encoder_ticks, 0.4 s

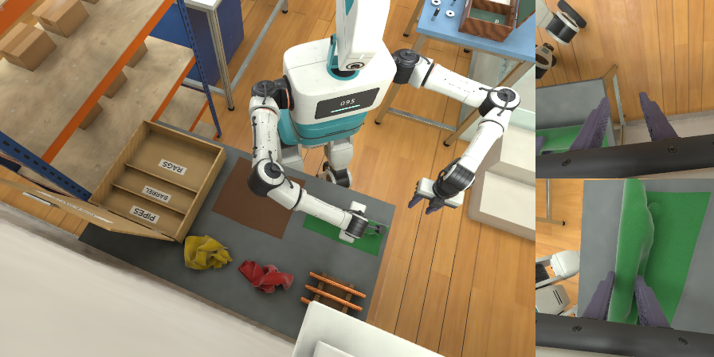R joints 101 18 -119 81 -49 66 -5, 433 -32 844, -31 25 -92, 73 -56 -40, 34. L joints 97 43 -95 98 -85 88 -163, 478 203 908, 0 0 -100, 61 79 0, 50. Torso joints 324. Base. Camera 691 -392 1983, -40 9 -91, 26 97 -2
3195,2251,692,2970,1490,2803,1987,34,3146,2536,962,3164,1076,3053,196,50,324,0,0,2048

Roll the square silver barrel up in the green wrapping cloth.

3083,2255,759,2792,1605,2943,1834,25,3146,2536,962,3164,1076,3053,196,50,324,0,0,2048
